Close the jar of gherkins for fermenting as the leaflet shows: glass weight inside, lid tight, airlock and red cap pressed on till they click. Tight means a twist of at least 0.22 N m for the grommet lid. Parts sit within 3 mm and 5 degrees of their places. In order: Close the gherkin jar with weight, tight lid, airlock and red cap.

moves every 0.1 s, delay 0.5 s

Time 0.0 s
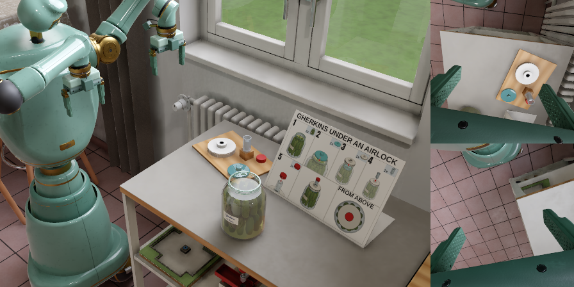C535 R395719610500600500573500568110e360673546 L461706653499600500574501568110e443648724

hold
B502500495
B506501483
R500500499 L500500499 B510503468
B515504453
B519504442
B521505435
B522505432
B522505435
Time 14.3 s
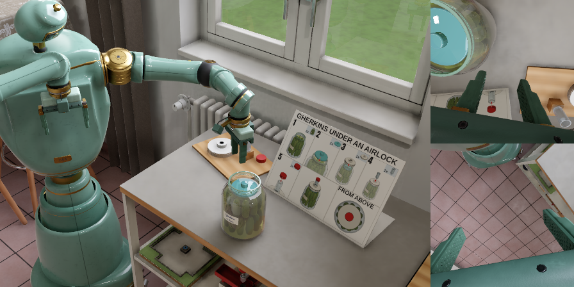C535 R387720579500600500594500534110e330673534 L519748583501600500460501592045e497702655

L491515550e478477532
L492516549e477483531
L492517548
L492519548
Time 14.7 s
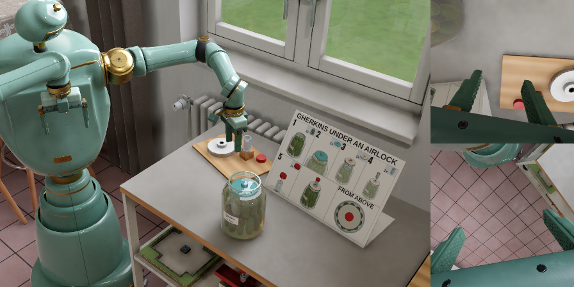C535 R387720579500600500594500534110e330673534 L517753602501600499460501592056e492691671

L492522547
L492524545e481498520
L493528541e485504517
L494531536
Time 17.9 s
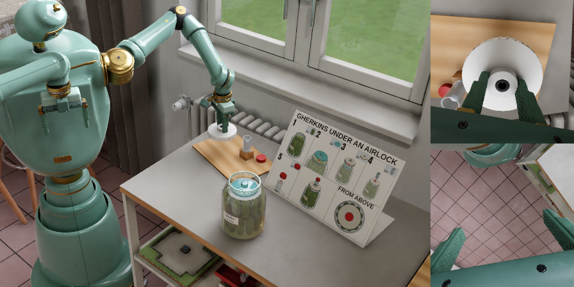C535 R387719579500600500594500534110e330673534 L510765650500600500461500592037e469674700

L508482449e527514469
L509485447e528521466
L509487446e528530464
L508489446500501499500e527543460
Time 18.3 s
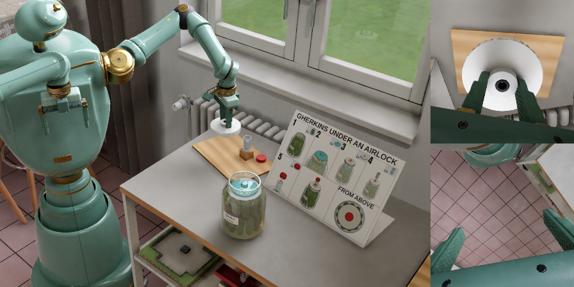C535 R387719579500600500594500534110e330673534 L512752634500600501461499592037e474672694

L508491447
L509494448e518566440
L510497447499499500500e509551436
L509496445e503525436
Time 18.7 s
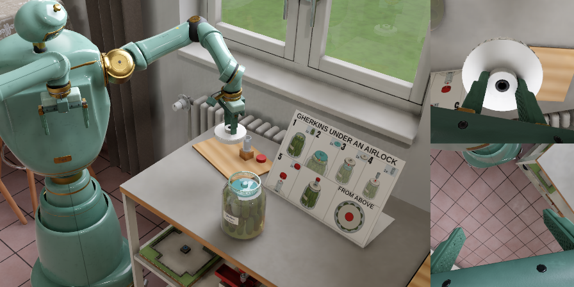C535 R387719579500600500594500534110e330673534 L516744608499600501460499592037e489682675

L508497445e499506439
L508498446e496495442
L509500447e491494442
L508503455e488497449
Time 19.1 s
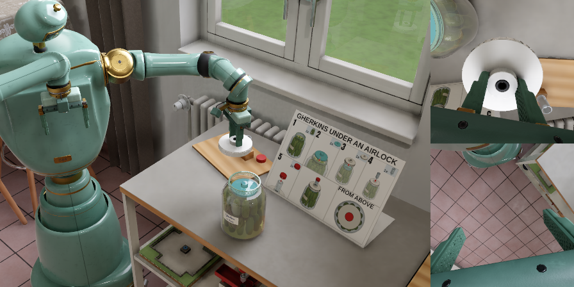C535 R387720579500600500594500534110e330673534 L520741585498600500460499592037e497707651

L506506468
L503505482
L502501493
L501499499
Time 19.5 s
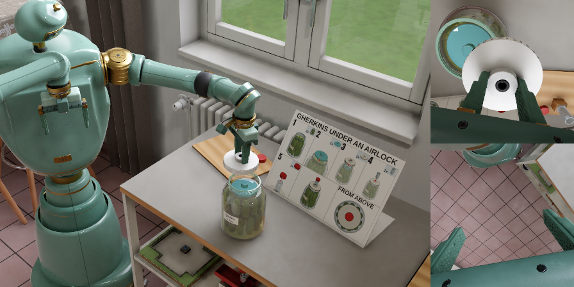C535 R387720579500600500594500534110e330673534 L523741561498600501460499592037e494707624

hold
hold
hold
hold
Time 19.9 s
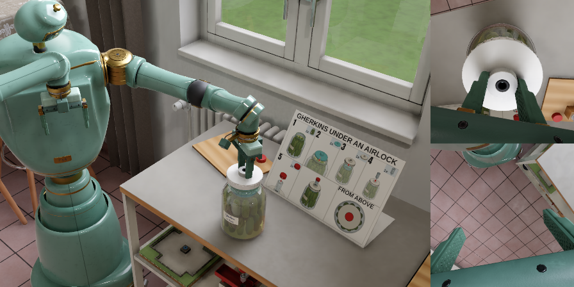C535 R387719579500600500594500534110e330673534 L524744551499600500460500592037e490707613

hold
L499499501
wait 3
L500500501
L500503501
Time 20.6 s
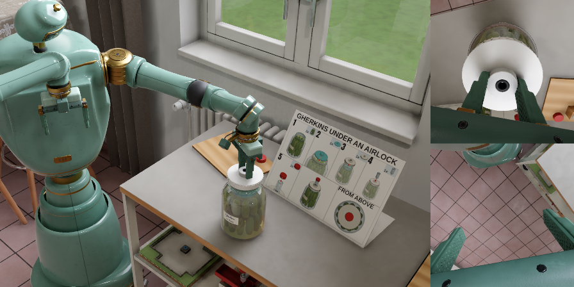C535 R387720579500600500594500534110e330673534 L524743552500600500461500592037e490707613

L500504501
L499505501
L499505501
L500504501
L500506500
L500506500
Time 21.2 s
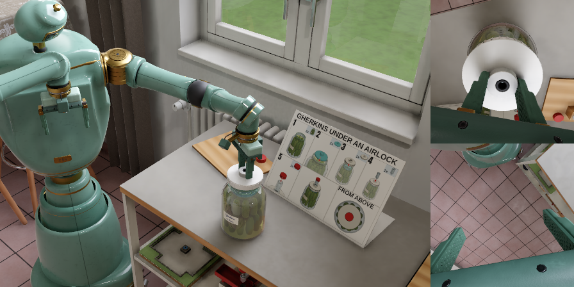C535 R387720579500600500594500534110e330673534 L524745552500600500461500592037e490708613

L499505501
L499499501
hold
hold
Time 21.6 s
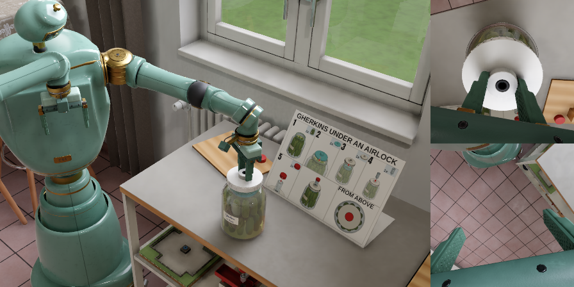C535 R387720579500600500594500534110e330673534 L524747552500600500461500592037e490709614

hold
hold
hold
L500499501500501500500
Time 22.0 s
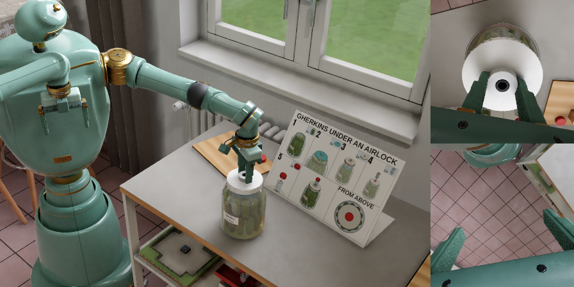C535 R387720579500600500594500534110e330673534 L524748552500600500461500592037e490710614

L500499502500516500500
L500500502501538499500
L499500501501551499500
L499501501500554500500
L499501502500554500500
L499500502501554500500
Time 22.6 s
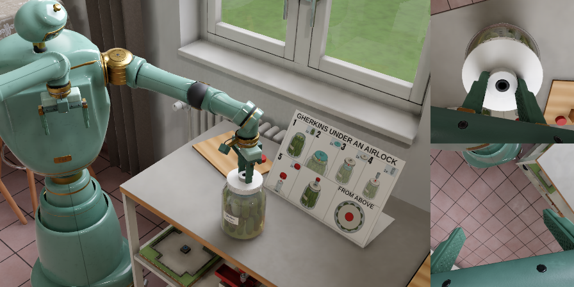C535 R387720579500600500594500534110e330673534 L524748552500600500470500595037e490710614

L499500502501554500500
L499500502501554500500
L499501502501554500500
L500500503501554499500
